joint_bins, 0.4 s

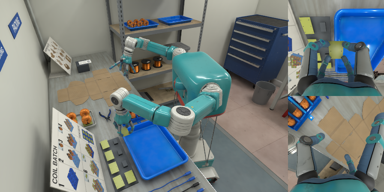R joints 89 60 -51 109 -94 95 -39, 502 -195 1007, 36 10 -93, 27 -96 0, 75, tips 0 -44 123, 96 0 108, 0 44 123, -96 0 108. L joints 92 64 -73 87 -80 94 -76, 527 300 923, -1 1 -100, -49 -87 0, 45, tips 0 29 123, 30 0 123, 0 -30 124, -31 0 124. Torso joints 323. Base. Camera 510 957 1604, -11 -81 -58, -99 15 -2

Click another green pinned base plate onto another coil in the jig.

128 128 128 128 128 128 128 153 128 128 128 128 128 128 128 128 128 128 128 128 142 93 129 134 131 131 174 61 128 128 128 128 128 128 128 128 128 128 128 128 128 128 128 128
